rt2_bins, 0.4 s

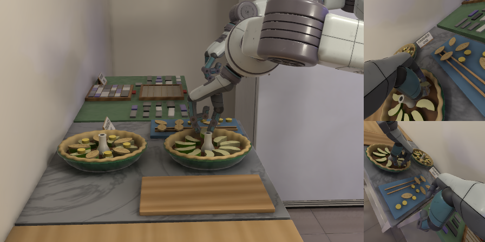R 594 -528 145, 0 0 -100, 87 49 0, 24, tips 24 28 133, 25 89 135, 9 55 93. L 674 -257 63, -1 1 -100, -99 12 1, 5, tips 21 -42 153, 23 -78 155, 9 -55 84. Camera 825 1078 513, -6 -95 -30, -100 6 0

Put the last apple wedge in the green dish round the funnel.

0 128 128 128 128 128 128 203 128 128 128 128 128 128 128 128 128 126 128 116 126 128 126 255 128 128 128 128 128 128 128 128 128
